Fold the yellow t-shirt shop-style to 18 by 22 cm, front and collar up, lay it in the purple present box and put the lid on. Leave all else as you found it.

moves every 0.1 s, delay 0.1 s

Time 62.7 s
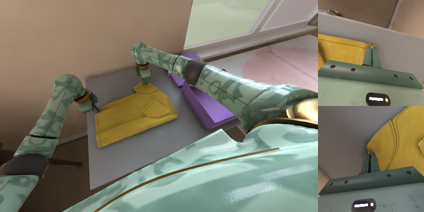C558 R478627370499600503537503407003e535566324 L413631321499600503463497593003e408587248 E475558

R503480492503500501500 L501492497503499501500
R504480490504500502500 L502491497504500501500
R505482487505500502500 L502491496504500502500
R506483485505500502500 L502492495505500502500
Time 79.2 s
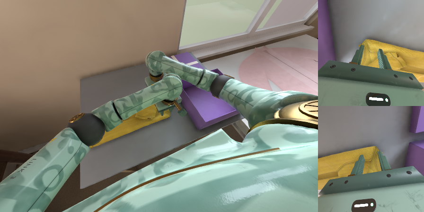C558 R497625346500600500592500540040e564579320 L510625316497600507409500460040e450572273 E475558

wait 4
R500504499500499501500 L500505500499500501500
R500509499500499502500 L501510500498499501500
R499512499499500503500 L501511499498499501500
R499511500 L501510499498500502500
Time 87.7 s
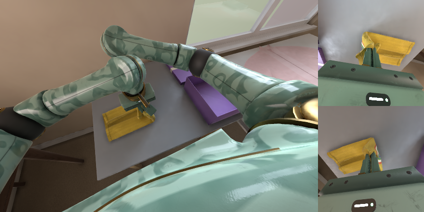C558 R471599334508600504591491541005e538558328 L484599305505599510409509459002e417561272 E475558

B500530500
B500516500
hold
hold
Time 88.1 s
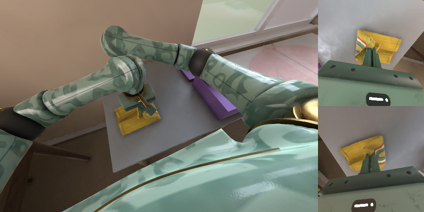C558 R471599335508600504591491541005e539558328 L484599305505599510409509459002e417561272 E475558

hold
hold
hold
hold
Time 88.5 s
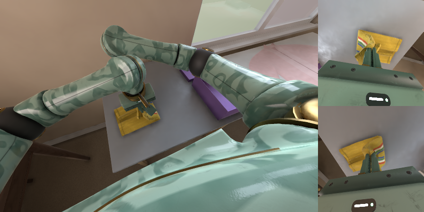C558 R471599334508600504591491541005e538558328 L484599305505599510409509459002e416561272 E475558

hold
hold
hold
hold
R498500499 L498500499
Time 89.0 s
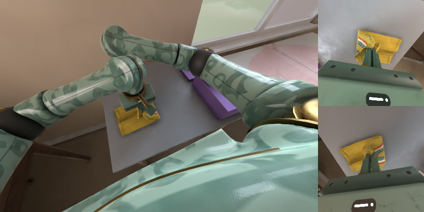C558 R471599334508600504591491541005e538558328 L484599305505599510409509459002e416561272 E475558

R495502497500500499500 L496502497501500499500
R491504495501500498500 L492504495501500498500
R488506494502499498500 L489506493501500497500
R486508493502499497500 L487509492501499497500
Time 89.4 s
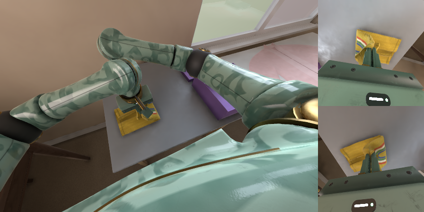C558 R468600333510599505591489541005e535558327 L481600304507599511409511459002e414562270 E475558

R484510492501499497500 L486510492501499497500
R484511492501500497500 L485511492501499497500
R485512492502500497500 L486512492502499497500e486519480
R485513493502499497500 L487513493502500497500
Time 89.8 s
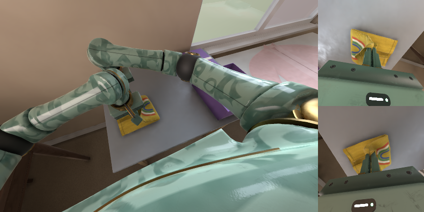C558 R461605330515599507590484541004e527559324 L475605300511599513410516458002e407568263 E475558

R486514493502499497500 L486514493502500496500
R486514494502500497500 L486514493502500496500
R487515494502500497500 L487515493502500497500
R488516494502500497500 L488516494502500497500
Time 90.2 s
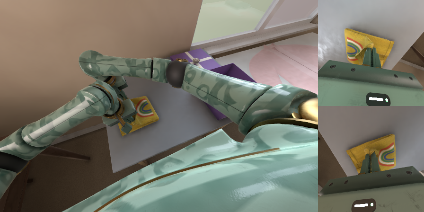C558 R455612327520598509588478541004e518562318 L469611298517597516411522459002e401576253 E475558

R489517494502500497500 L490517494501500496500
R490518495502500497500 L491518495501500496500
R492518495502500497500 L491518496502500497500e497517476
R494517496502500497500 L493517496502500497500
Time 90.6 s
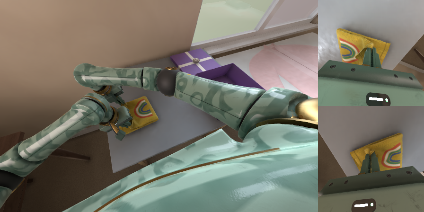C558 R451619325525596511587473540004e510564312 L464619295522596517413527460002e398583243 E475558

R495515497501500498500 L495515497
R496511498501500499500 L497511498501500498500
R498506499501500499500 L498507499
R499503499 L499503499
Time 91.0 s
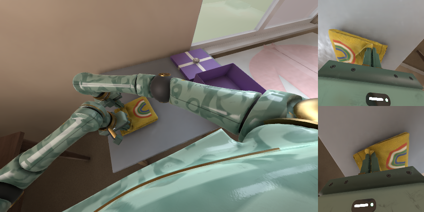C558 R448625324528595513586469540004e505566306 L462625294525595519414531460002e397587236 E475558

R500501500
hold
hold
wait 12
R499500499498500504516 L499500499498500504518
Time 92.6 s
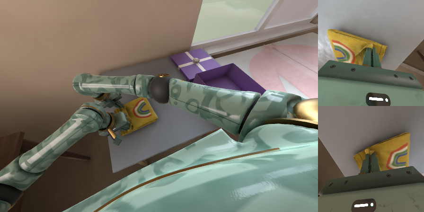C558 R448626324528595513586469540004e504566305 L462626294525595519414531460002e397588235 E475558

R497500498496500509500 L497501499495500508500
R497501498495500511500 L497501499494500510500
R497501498495500510500 L496501498495500510500
L497500498497500506500
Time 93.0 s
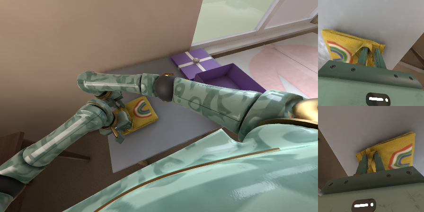C558 R447626323518598508589480541020e509568309 L461626294516598514411520458021e398585240 E475558

R499499499499500502500
L500499500
hold
hold
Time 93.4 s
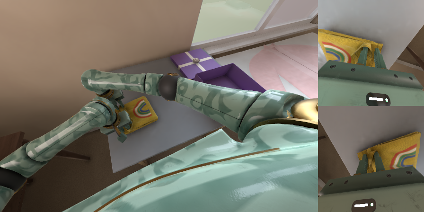C558 R447626323513599506590486542020e512569310 L460626294510599511410514458020e399584243 E475558

R500500499
hold
R500501499
hold
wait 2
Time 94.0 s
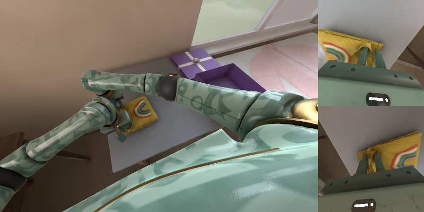C558 R446626323513599506590486542020e512569310 L460626294511599511410514458020e399584243 E475558

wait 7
R498500498499500502530 L498500499499500502530
R496500496498500505500 L496501499497500505500
R493501494496500509500 L492502497495501509500
R490502493495500512500 L488502496494501512500
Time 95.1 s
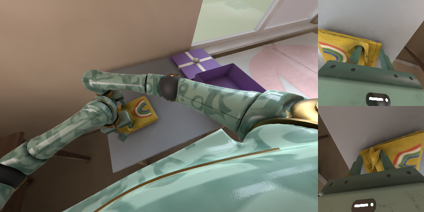C558 R445626322508600503590492542050e513570310 L459627293506600508410508458051e399583245 E475558

R488502492496500510500 L485502494495500511500
R486502492497500507500 L485502493497500508500
R484502492498500505500 L484502492498500505500e494498495
R483502491498500504500 L483502492498500503500
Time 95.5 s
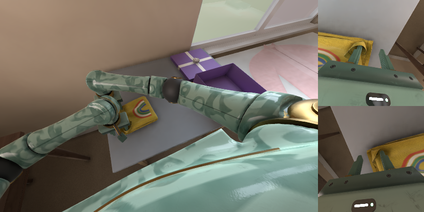C558 R439627319494600497590506542051e515573310 L452628291491600502409493458051e398578249 E475558

R483502491499500503500 L483502492498500502500
R483501492499500502500 L483501492499500502500
R482501492499500502500 L482500491500500502500
R482500491 L482500491
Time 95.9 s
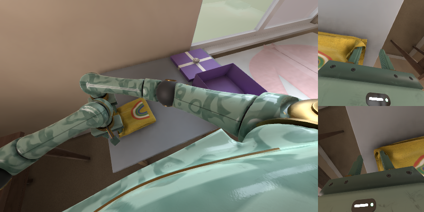C558 R432628315491599495590510542051e510572306 L445628288488599500410489458051e394577245 E475558

R485499492 L485500492499500501500
R489498495500500501500 L490498494
R493492497 L493492497
R496486498 L496486498
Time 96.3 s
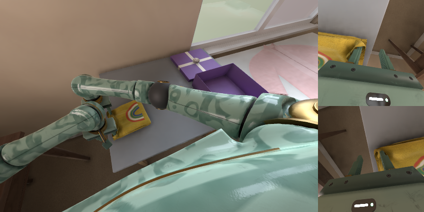C558 R426628312490599495590511542050e504570302 L439628285487599499410488458051e390576240 E475558

R498481498 L498482499
R499480499 L500481499e496489505
R502481501501500499500 L502481501500500500500e497491505
R504484502 L504483502501500499500
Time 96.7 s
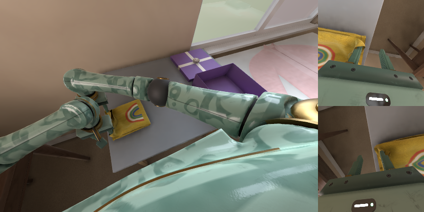C558 R425620312489599495590512542050e503567303 L438620284487599500410488458051e388571241 E475558

R506484503501500499500 L506484503501500498500
R508485503500500498500 L508486503
R507489502 L507489503500500499500
R505493501500500499500 L505493502
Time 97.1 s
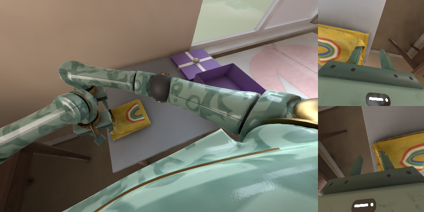C558 R428614313492600496590509542050e504565306 L441614286489599501410491458051e387567244 E475558

R503496501
L501499500
hold
hold
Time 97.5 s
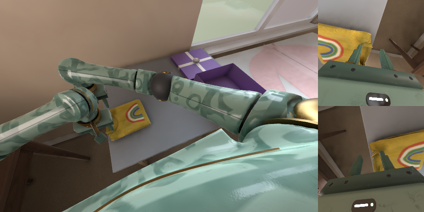C558 R429612314492600496590509542050e505565307 L442613286490599501410491458050e388566246 E475558

hold
hold
hold
R501499500
hold
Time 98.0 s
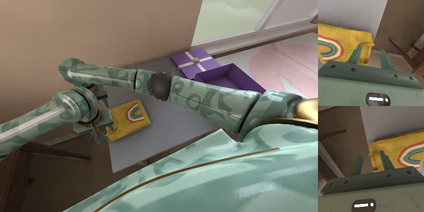C558 R429612314492600496590509542050e505565307 L442613286490599501410491458050e388566246 E475558

hold
hold
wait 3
R505499502500500500493 L506499501500500500493
R511499505 L513499504
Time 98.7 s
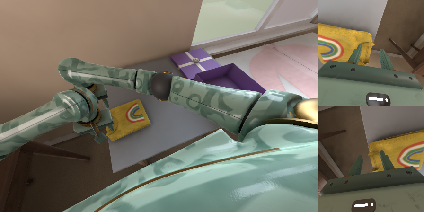C558 R429612314492600496590509542050e505565307 L442613286490599501410491458050e388566246 E475558

R521500509 L523499508
R530500513 L531499511
R535500516 L537499513e528502527
R538500517500500500500 L540499515e532504527
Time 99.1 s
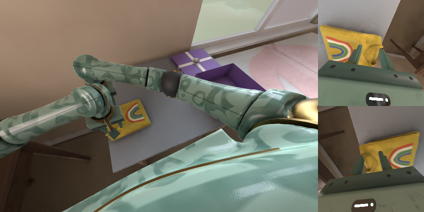C558 R439612319492600496590509542043e514568312 L453612290489599501410491458050e394565254 E475558

R539501517 L541500516501500499500
R540503518 L540502517
R541505519 L540505518e538505521
R540509518 L540509518e540510516
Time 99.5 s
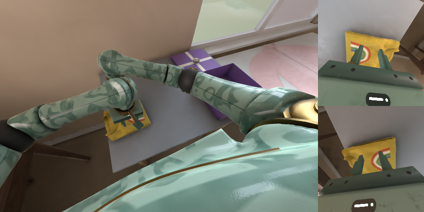C558 R456613327492600497590509542043e530571320 L470613298490599501410491458043e409566265 E475558

R533514514 L534514515e535513510
R524517510 L525517511e527514503
R515517506 L514516506e517514499
R508513503 L507513503
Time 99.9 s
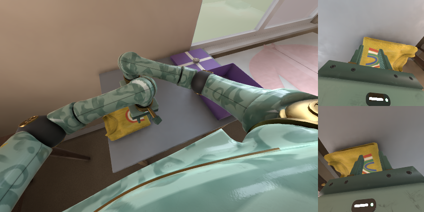C558 R469620332492600496590509542043e543575321 L483619304490599501410491458043e424570270 E475558

R503507501 L502508501
R501502500
L500500499
hold
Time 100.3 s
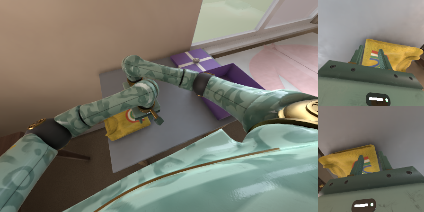C558 R470622333492600496590509542043e546577321 L484622304490600501410491458043e426573270 E475558

R499500500
R499502500 L500503500
R499505499 L500506500
R499508498 L500508499
R499509499501500499500 L500509499
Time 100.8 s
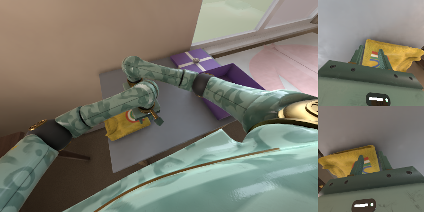C558 R470624333492600496590509542043e545578320 L484624304490600501410492458043e426574269 E475558

R499510499 L500510500501500499500
R499511499 L500510500
R500509499 L500509499
R500506499 L500507499
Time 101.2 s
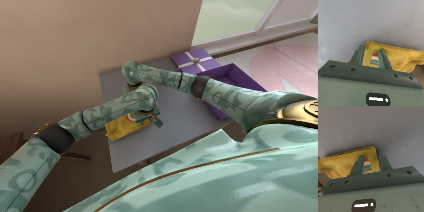C558 R470628333493600497590507542043e544580319 L485628304491600502409493458044e427577267 E475558

R500503499
R500501499500500499500
R500500500 L500500500
hold
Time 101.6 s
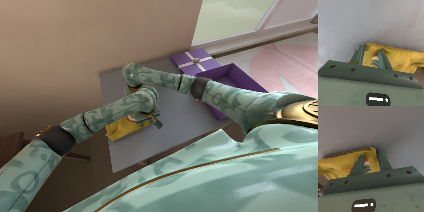C558 R469630333494600497590507542043e544581318 L484630304491600502409493458044e427578267 E475558

hold
R500501499 L500501499
R500503499 L500503499
R500505499 L500504500
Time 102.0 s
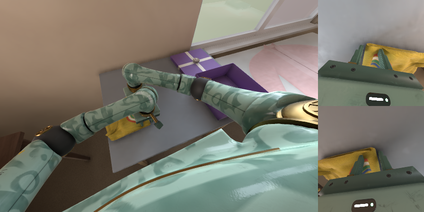C558 R469630333494600497590507542043e544581318 L484630304491600502409493458043e427579266 E475558

R500504500 L500503500
R500503500 L499502500
L499502500
hold
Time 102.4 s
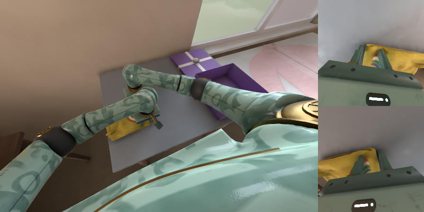C558 R469632333494600497590507542043e543581318 L484631304491600502409493458043e427579266 E475558

R500503500 L500502500
hold
L499503499
hold
hold
L500502500
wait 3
R500502499500500500492 L499502500500499499492
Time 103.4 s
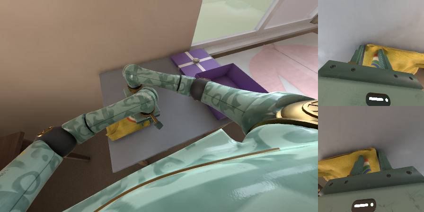C558 R469632333493600497590507542043e543581318 L484632304491600502409492458044e427579266 E475558

hold
R501503500501500499492
L500502499500500500492
R502503501500500499492
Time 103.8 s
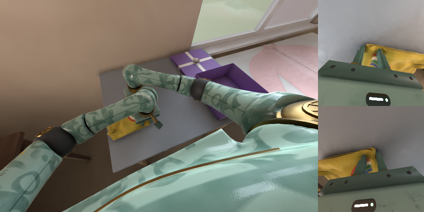C558 R469632333493600497590508542028e544581318 L484632304491600502410493458036e427579266 E475558

L501503500500500499492
R502504500500500499492
L500503500500500500492
R501503500500500499493
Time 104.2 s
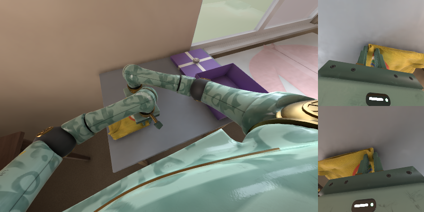C558 R469631333493600497590507542015e544581318 L484632304491600502410493458021e427579266 E475558

L500503499500500500494
R501504500500500500496
L500502500500500499496
R500503500
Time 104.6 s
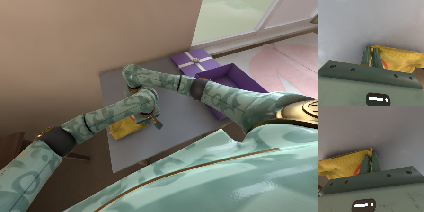C558 R469631333493600498590507542008e544581318 L484632304491600502410492458009e427579266 E475558

R500503500 L500503500
R500503499500500499497
R501503499500500499497 L500503499500500500497
R500503499500500500497
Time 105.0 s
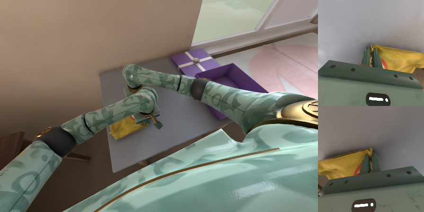C558 R469631333493600498590507542008e544581318 L484631304491600502410493458007e427579266 E475558

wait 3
L500502500
R501503500
hold
hold
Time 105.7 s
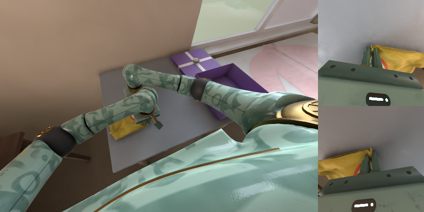C558 R469631333493600498590507542007e544581318 L484631304491600502409493458007e427579266 E475558

R500501499 L499501499
R499499499 L499498499
R498495499 L499495499
R498491498 L498491499
R497487498499500500497 L497486498
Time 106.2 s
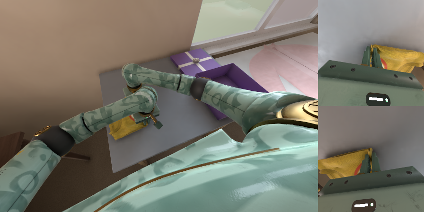C558 R469630332493600498590507542007e544581318 L484630304491600502409493458007e426578266 E475558

R497483499 L496483497499499499500
R495479498 L495479497
R494476497500501499500 L494476497
R492473496 L493473496
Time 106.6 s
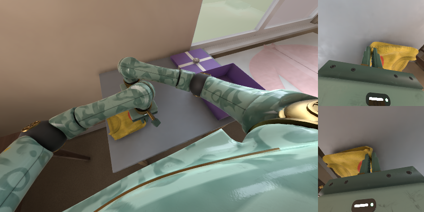C558 R467622332494600497590507542007e542577320 L482622303492600502410493457007e423574268 E475558

R490471496500500500500 L491472496e489480505
R488471495 L489472496e488480504
R486471495499500501500 L489472495499500501500e487477504
R486471495 L488471495e488475504
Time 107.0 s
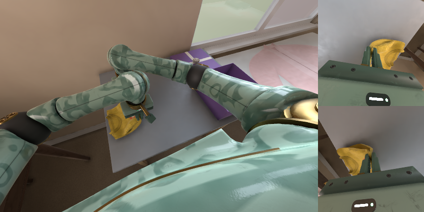C558 R462610330494600497591507542007e538570323 L478610301492600502410493457007e417565270 E475558

R488471496 L488471496
R490471496500500501500 L490471496
R493470498 L490471496499500501500
R496469500500502501500 L492470498499503502500e493473502
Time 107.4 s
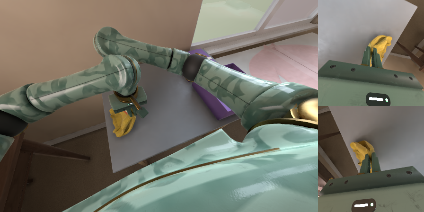C558 R458597328493600496591508542007e533561325 L473597300491600501410492458007e412554272 E475558

R498467502499505501500 L493468499499505502500e495474502
R499466504499506502500 L493466499499506501500e496472501
R500466504499506502500 L493466500499506501500e496471500
R501470503500506502500 L494470501500506502500e498470500
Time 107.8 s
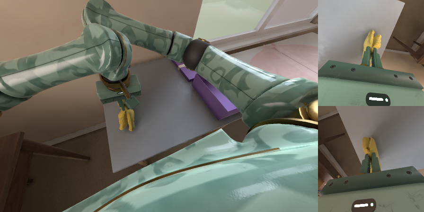C558 R457583329490599496593510535007e532551328 L469583299489599501407490464007e409542272 E475558

R502475503500507501500 L496476502500507502500e499471499
R503480503500509501500 L497481503499509502500
R504484503500512502500 L498484503499511502500
R507487503500513502500 L499487503500513502500
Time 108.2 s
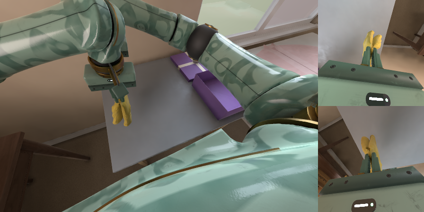C558 R458573331488599497596512524007e533543329 L467573300486599502404487476007e409530272 E475558

R510487503500513502500 L500488504501513502500
R512489504500513502500 L500489505501513502500
R514489505500514502500 L500490505500514502500e502491500
R515490505500513502500 L500491505500513502500e503489500
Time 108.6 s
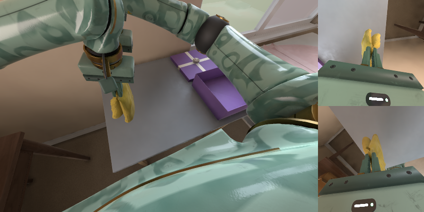C558 R462568333485599500599515504007e538539331 L467568302484599505401484495007e410527272 E475558

R516491505500513502500 L500491505500513502500e503491500
R518492505500513502500 L500491505501513502500e503492500
R518492505500513502500 L501492505501513502500e502494500
R518492506500513502500 L501493506500513502500
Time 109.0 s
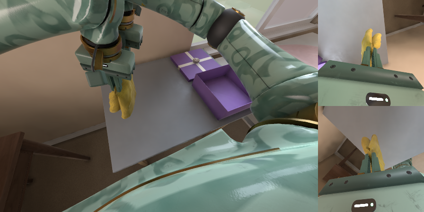C558 R469564335482598504597519485007e547535333 L467564305482598509403481515007e411523272 E475558

R519492506500513502500 L501493507500514502500
R519493505500514502500 L501493506501514502500e503494500
R518493504500514502500 L502493506501513502500
R517493504501513502500e516495499 L501493506501513502500
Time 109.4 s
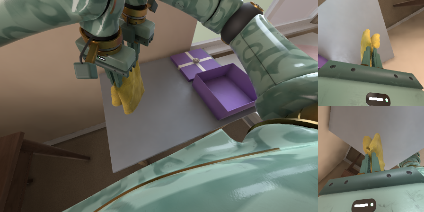C558 R477562338479598508591522465007e556533333 L468561308482597513408478534007e412521272 E475558

R516493504501513501500e515496499 L501494506500513502500e502496501
R515493504501513501500 L502493507501513502500e502495500
R516493503501513501500 L503492508501513501500
R516492502501513501500 L504493508501513501500
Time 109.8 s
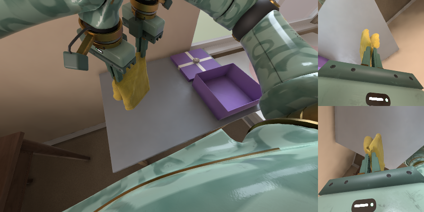C558 R484558340479597513582525449007e564531333 L468558311482597517417475551007e413520273 E475558

R516493501500513500500 L505494508501514501500
R516493500500514500500 L505494509501514501500e504501502
R517494500501514501500 L505493510502513501500e504501502
R517493499501513501500 L506493509502513500500e504505503
